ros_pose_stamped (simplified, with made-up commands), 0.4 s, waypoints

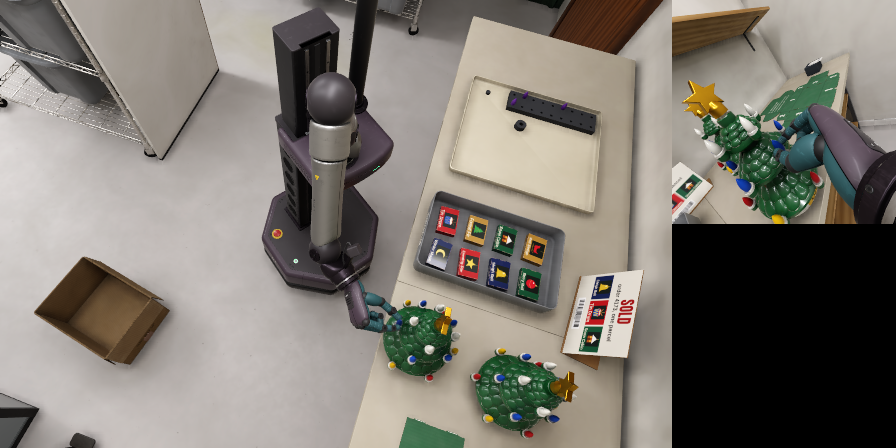R 568 -188 1009, 73 60 -32, 66 -75 11, 2, tips 15 34 124, 16 57 126, 6 45 63, -10 43 56, -22 42 50. Base. Camera 610 -442 1953, -31 27 -91, 57 82 5
pose: {position: {x: 0.5679, y: -0.1882, z: 1.0095}, orientation: {x: -0.747, y: -0.317, z: -0.561, w: 0.164}}
gripper: {position: 0.0017}
thumb: {thumb_x: 0.0153, thumb_y: 0.0342, thumb_z: 0.1240}
index: {index_x: 0.0159, index_y: 0.0567, index_z: 0.1256}
middle: {middle_x: 0.0065, middle_y: 0.0453, middle_z: 0.0627}
ring: {ring_x: -0.0098, ring_y: 0.0431, ring_z: 0.0561}
little: {little_x: -0.0217, little_y: 0.0417, little_z: 0.0504}
base: {forward: 0.0000, left: 0.0000, turn_left: 0.000}

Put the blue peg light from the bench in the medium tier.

pose: {position: {x: 0.5677, y: -0.1890, z: 1.0047}, orientation: {x: -0.747, y: -0.316, z: -0.561, w: 0.164}}
gripper: {position: 0.0000}
thumb: {thumb_x: 0.0165, thumb_y: 0.0485, thumb_z: 0.1192}
index: {index_x: 0.0185, index_y: 0.0430, index_z: 0.1206}
middle: {middle_x: 0.0064, middle_y: 0.0449, middle_z: 0.0630}
ring: {ring_x: -0.0100, ring_y: 0.0425, ring_z: 0.0560}
little: {little_x: -0.0210, little_y: 0.0407, little_z: 0.0511}
base: {forward: -0.0001, left: -0.0001, turn_left: 0.000}
